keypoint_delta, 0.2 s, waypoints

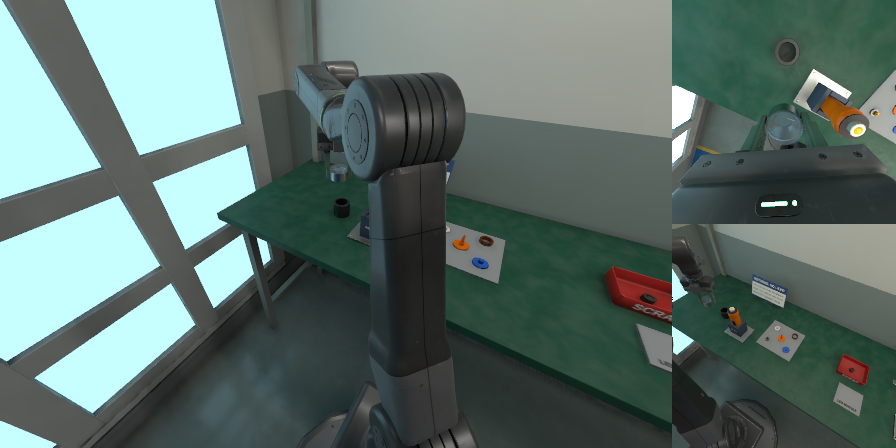R 8 310 642, 0 100 0, 100 0 3, 47. Base. Camera 512, 0 60 80, 100 0 0

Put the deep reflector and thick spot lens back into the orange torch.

R542474489511500499491499501 B500501500
